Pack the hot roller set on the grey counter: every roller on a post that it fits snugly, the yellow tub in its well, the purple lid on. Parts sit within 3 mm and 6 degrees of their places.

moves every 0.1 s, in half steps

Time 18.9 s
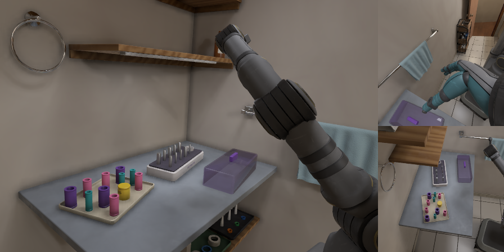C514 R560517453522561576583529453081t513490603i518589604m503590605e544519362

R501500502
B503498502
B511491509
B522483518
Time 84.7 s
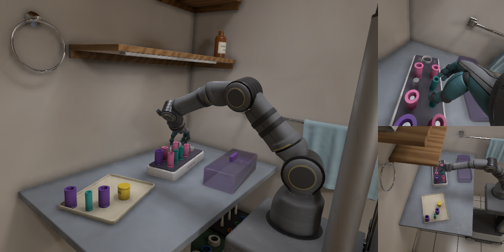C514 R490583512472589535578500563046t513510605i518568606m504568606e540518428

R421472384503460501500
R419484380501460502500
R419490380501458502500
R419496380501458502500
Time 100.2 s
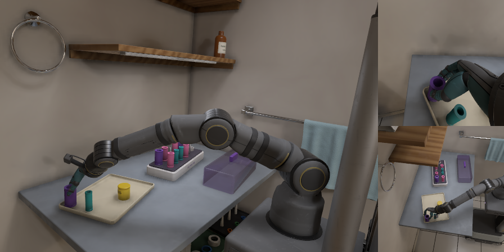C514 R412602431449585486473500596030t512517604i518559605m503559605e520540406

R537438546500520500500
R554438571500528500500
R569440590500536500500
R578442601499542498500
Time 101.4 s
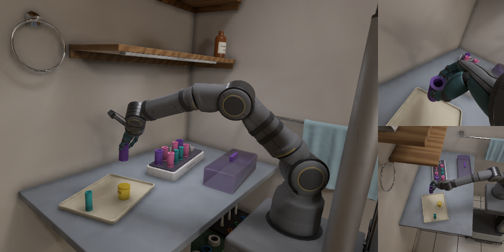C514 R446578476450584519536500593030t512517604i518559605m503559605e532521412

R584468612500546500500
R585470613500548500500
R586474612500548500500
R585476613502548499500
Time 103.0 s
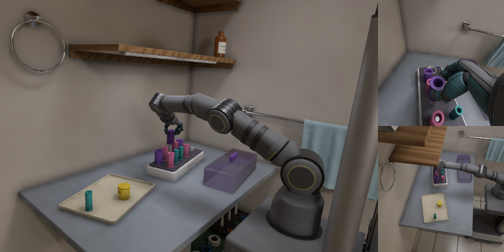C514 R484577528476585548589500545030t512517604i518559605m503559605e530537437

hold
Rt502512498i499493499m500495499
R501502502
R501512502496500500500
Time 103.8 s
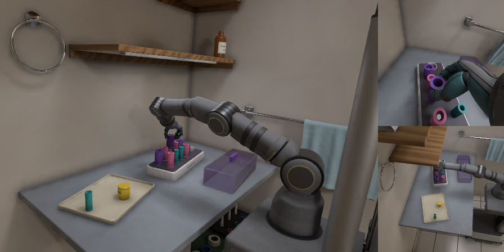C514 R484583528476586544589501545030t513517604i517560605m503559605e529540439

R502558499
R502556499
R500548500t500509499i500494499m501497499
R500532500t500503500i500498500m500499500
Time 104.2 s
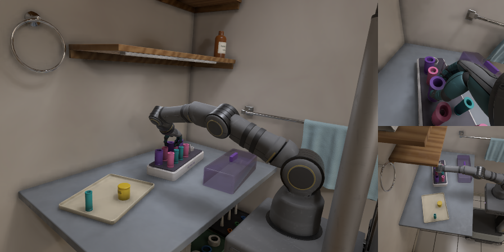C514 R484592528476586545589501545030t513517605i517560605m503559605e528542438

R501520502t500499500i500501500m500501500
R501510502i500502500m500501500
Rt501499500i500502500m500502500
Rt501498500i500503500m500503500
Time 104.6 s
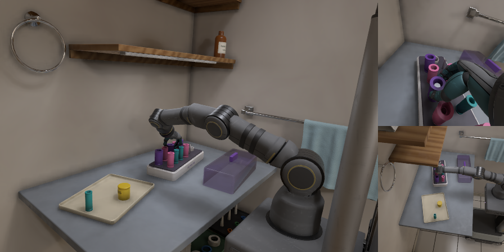C514 R484594528476586544589501545034t513515605i517562606m503561606e528543438

Rt501495500i500506500m500508500
Rt500495500m500506500
Rt499498500i500503500
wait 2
R502500499
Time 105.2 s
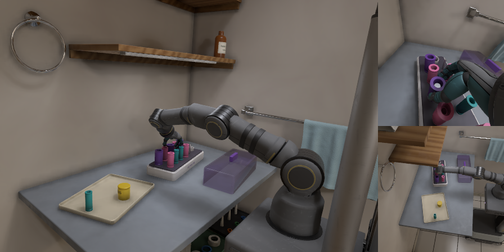C514 R484594528476586544589501545044t513511605i517567606m503567606e528543439

hold
hold
hold
R499480498
R495460491500498500500t500504500i500497500m501496500
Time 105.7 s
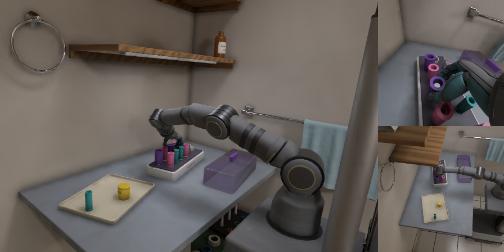C514 R484593528476586544589501545044t513511605i517567606m503567606e528542438

R483442468500490500500i500498500m501498500
R467438440499480498500t500508499i500495499m500497499
R451444410499470498500t500501500i500499500
R441456391500462500500t500504500i500497500m500497500
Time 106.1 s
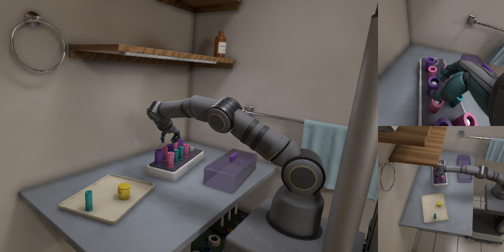C514 R480584520473586542585501552034t513517604i517563605m503564605e529534432

R437468380500458500500t500499500i500499500m500498500
R435478376500458500500t500503500i500497500m500499500e523438430
R432484375499458498500t500499500i501500500
R432490375499458498500
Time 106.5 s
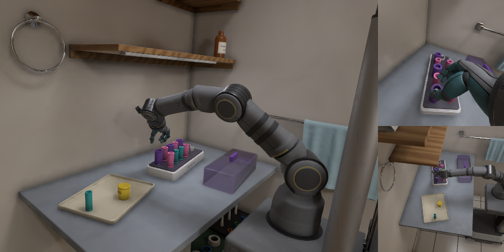C514 R469580501464586535571501570032t513518605i518561605m503562605e532524420

R429494375500456500500i500501500
R431498374500456500500
R431502374500456500500
R430504376500456500500
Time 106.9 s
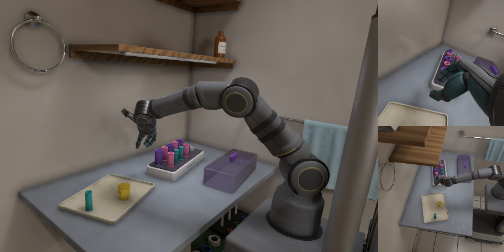C514 R457579480457586526552500585033t513516605i518562605m503562605e534519412

R430508376500456500500
R430512376500456500500
R430516376500458500500
R431520378500458500500
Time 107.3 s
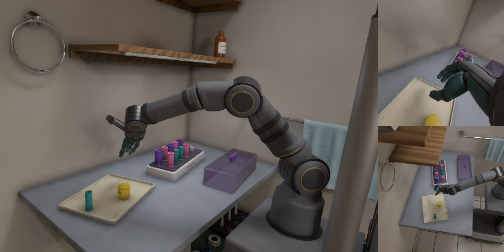C514 R446581460452587515530500595033t513516605i518562605m503562605e535519406

R432526380498458501500
R435530385498458501500
R440534394500462500500
R446538406500466500500
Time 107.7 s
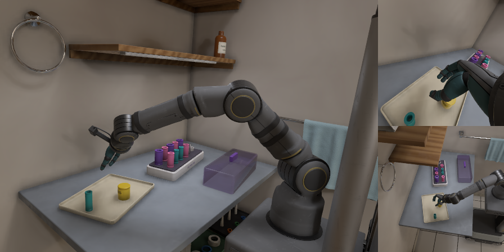C514 R435586441450587504508500600033t513516605i518562605m503562605e533521402

R455542422500472500500
R465546440500478500500
R476544461500486500500
R488540477498492501500
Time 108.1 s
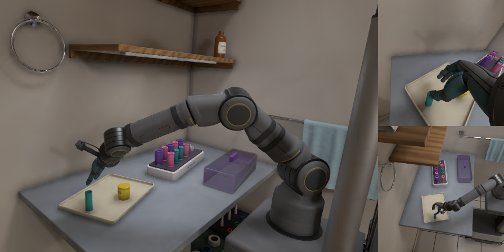C514 R429593429450587498495499600033t513516605i518562605m503562605e529526399

R494526489
hold
R500504500
hold
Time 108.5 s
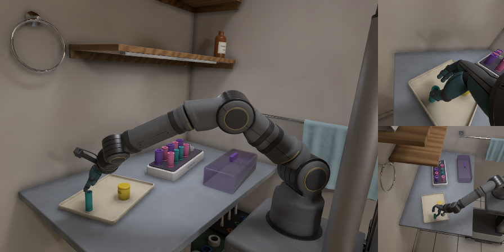C514 R428596428450587496493500600033t513516605i518562605m503562605e528527398

hold
R501510502
R501522502t500503500i500497500m500498500
R501532502t500505500i500495500m500496500
R502536504t500505500i500495500m500496500
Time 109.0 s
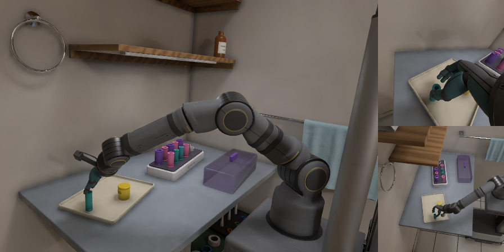C514 R428599427450587496493500600029t513519605i518560605m503561605e527528398

R502536504t500505500i500495500m500496500
R502530504t500504500i500495500m500496500
R501522502t500504500i500495500m500496500
Rt500504500i500495500m500496500
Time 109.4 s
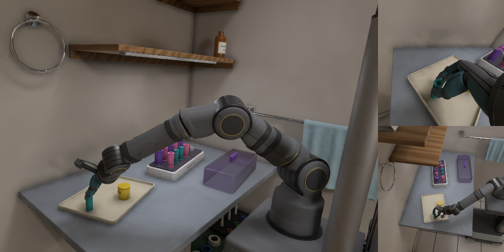C514 R428604428450587496493500600019t513523605i518554605m503556605e526530397

Rt500499500i500499500m500495500
R501500502t500502499i500498499m500501500
Rt500507498i500496498m500500499
Rt500512497i500494498m500499499
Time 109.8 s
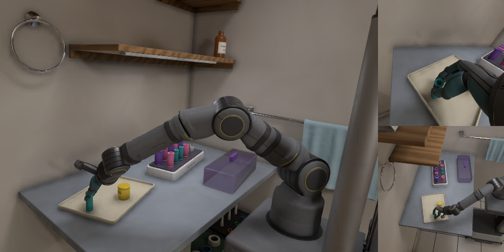C514 R428605428450587496493500600017t513524604i518552605m503555605e526531397

Rt501512497i500493498m500497499
hold
Ri499493498
R502498504
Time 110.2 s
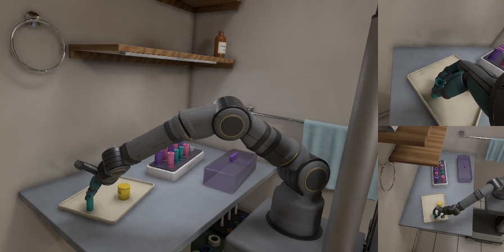C514 R428605428450587496493500600015t513526604i518552605m503555605e526531397

hold
hold
hold
hold
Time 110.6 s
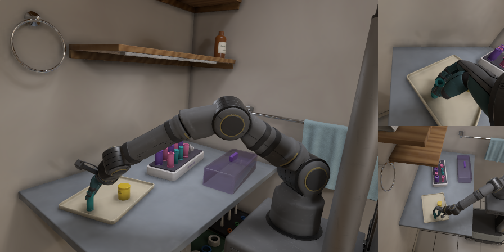C514 R428605428450587496493500600015t513526604i518552605m503554605e526531397

R501478502t500508498i500494498
R503456505t500506498i500495499
R514428522
R529414541500502500500
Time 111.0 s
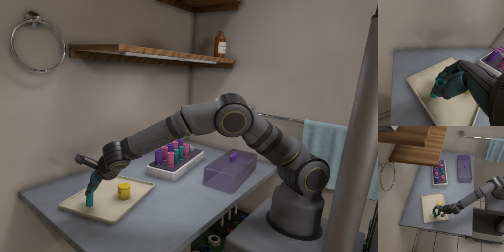C514 R428600428450587496493500600016t513525604i518552605m503554605e528528398

R547412570500506500500
R563420591500508500500
R575434607500510500500
R581444615500512500500
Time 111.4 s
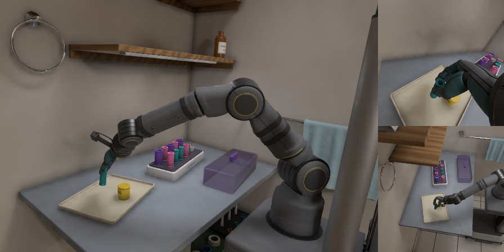C514 R437587441450586498496500600015t513525604i518552605m503554605e536518402

R583454619500512500500t501508498
R584460620500512500500t501507499
R585464622500512500500
R586468624499512498500
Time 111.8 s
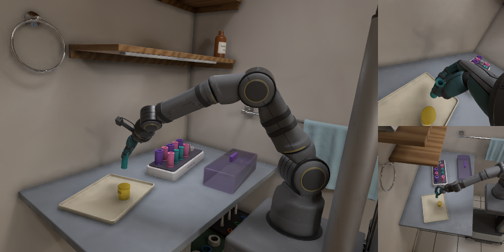C514 R450580460449586501503500600015t513525604i518552605m503554605e544511408

R586472624499512498500
R586476624501512497500
R586478624502512499500
R586480624502512499500
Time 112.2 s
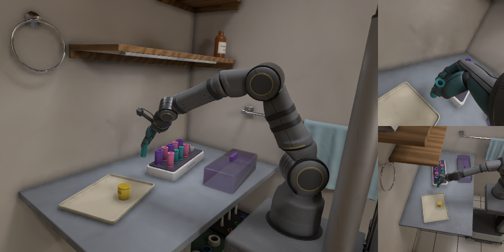C514 R463576479450587504509500600015t513525605i518552605m503554605e550508413

R586482624500514500500
R587484626500512500500
R585486627500512500500
R587490626500512500500
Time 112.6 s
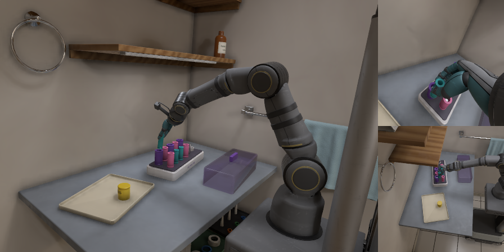C514 R477573499451587508516500599015t513525605i518552605m503554605e553508420

R586492624500512500500
R586496624500512500500
R586498624500512500500
R583502623500512500500e516520567
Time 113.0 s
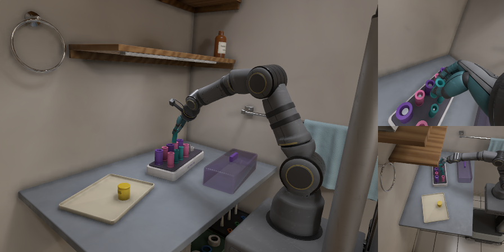C514 R490572519452587511522500597015t513525605i518552605m503554605e554509428

R578504614501512502500
R573508604501510502500
R562512589501510502500
R552516574
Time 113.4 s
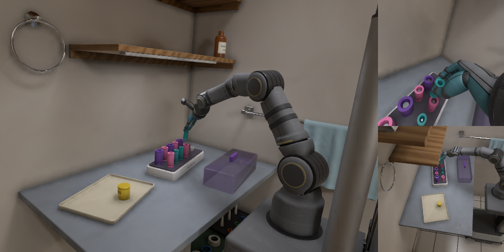C514 R502573536452587514528501596015t513525605i518552605m503554605e557513438

R537522555502506499500
R527524537
R514520522
hold
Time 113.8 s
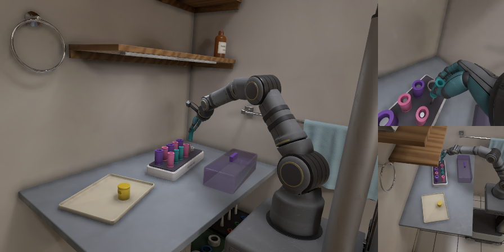C514 R507577544453587515530500595015t513525605i518552605m503554605e557516443

hold
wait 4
R499500498
R499500498498500501500
hold
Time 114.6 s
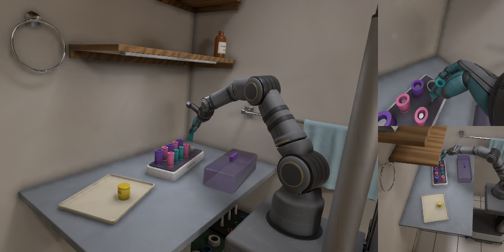C514 R507578544453587515531500595015t513525605i518552605m503554605e557517443

hold
hold
R498506501498500496500
R496512502496500493500
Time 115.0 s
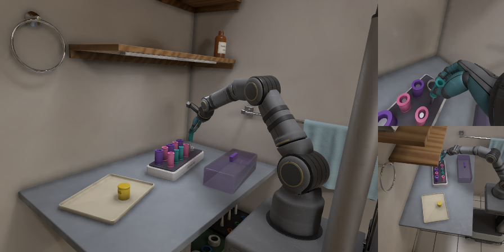C514 R507578544453587515531501595015t513525605i518552605m503554605e557517444

R495518503494500489500
R495522503493500488500
R496530502
R498540501
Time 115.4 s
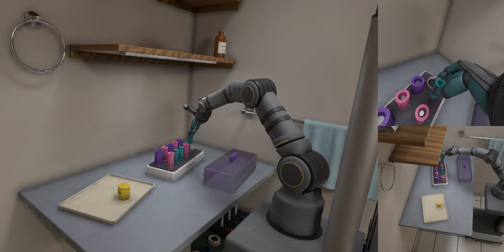C514 R507582544458590512531502595015t513525605i518552605m503554605e555519445

R500552500
R500558500
R500556500
R500548500t500505498i499497499m501498499
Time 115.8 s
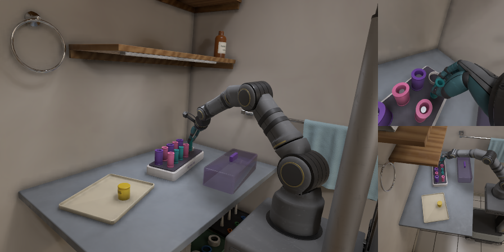C514 R507591544458590512531502595015t513525605i518552605m503554605e553522447

R501534502t500502500i500499500m500499500
R501520502t500499500i500501500m500501500
Rt500499500i500501500m500502500
R500504500t500499500i500502500m500503500
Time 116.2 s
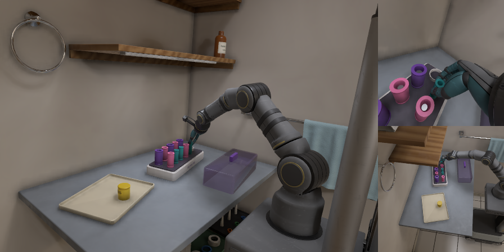C514 R507594544458590512531502595019t513523605i518553605m503555605e552523448

Rt500498500i500503500m500503500
Rt500495500i500507500m500505500
Rm500503500
hold
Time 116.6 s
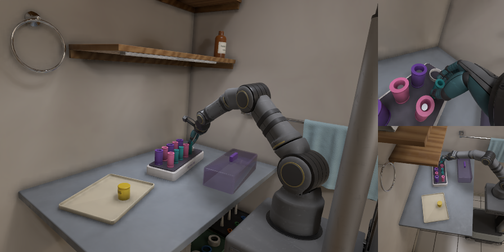C514 R507594544458590512531502595028t513519605i518559605m503560605e552523448

Rt500499500
R500488500
R499466498
R489444481500498500500t500496500i500505500m500505501
R472430454500496500500t500490500i500511500m500511501
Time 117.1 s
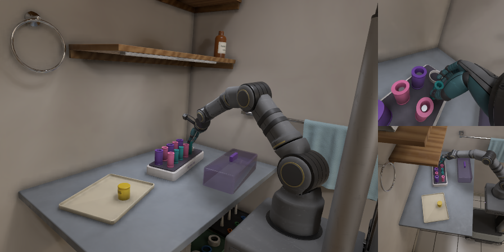C514 R506591544458590512531502595031t513518605i518561605m503561605e552522446

R452434421501494502500t500489500i500511500m500511500
R439448397502492504500
R429468379502490504500
R426486372502488504500
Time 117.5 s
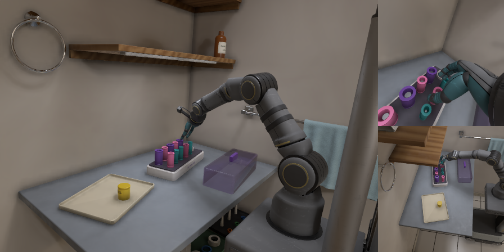C514 R498581530456589511527501596052t513507605i518571605m503571605e552514436

R424498369500488504500
R424506369500488504500
R424512369500490504500
R424518369500490504500e489488438
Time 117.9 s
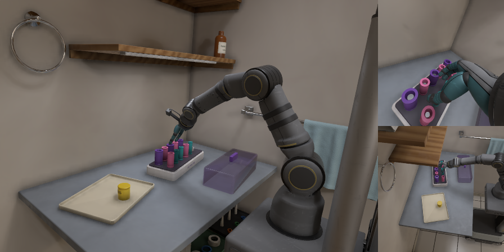C514 R486582509454588509521501598053t513507605i518572605m503572605e550510423

R424522369500488504500
R425524370502488504500
R425528370502488504500
R424530373500490504500
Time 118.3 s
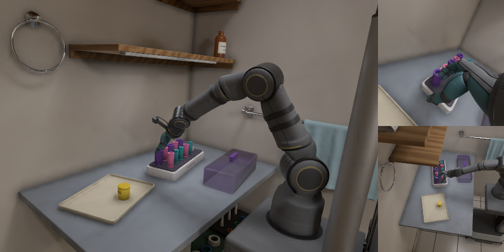C514 R473585488451587507514500599053t513507605i518572605m503572605e548509414

R424534373500490504500
R427536374500490504500
R430538381500490504500
R435538390500490504500
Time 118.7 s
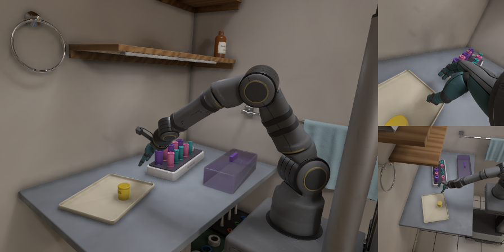C514 R461591467449586504509500600053t513507605i518572605m503572605e543512404

R443536404500492504500
R452536417501492502500
R462532434501494502500
R472532454
